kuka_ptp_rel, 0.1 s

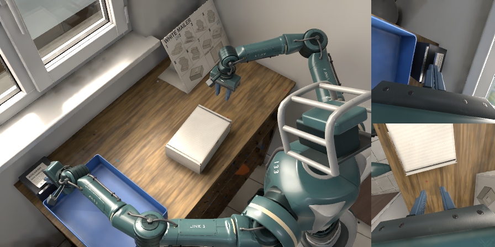R joints 121 37 -116 94 -67 83 -46, 483 -183 146, 1 0 -100, 99 11 1, 35. L joints 97 45 -109 47 78 -38 -68, 731 502 112, 72 25 -65, 66 2 75, 0. Torso joints 262. Base. Camera 16 599 1185, 38 -45 -81, -76 -65 0

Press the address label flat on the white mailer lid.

L: PTP_REL {A1 1.30, A2 0.69, A3 0.31, A4 1.27, A5 -0.37, A6 -1.40, A7 0.05}
L: GRIP(0.0)
